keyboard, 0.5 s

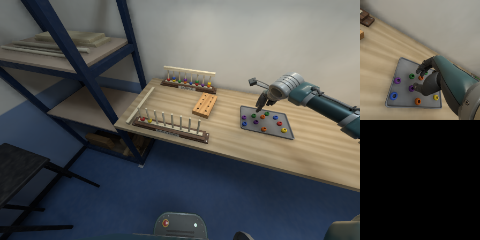R 410 435 458, 0 100 0, 53 0 85, 27, tips 15 26 124, 24 68 126, 6 68 126, -10 40 66, -21 39 60. Base. Camera 1419, 0 76 65, 100 0 0

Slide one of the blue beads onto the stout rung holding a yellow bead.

> d110 f38 w7 e3 x1
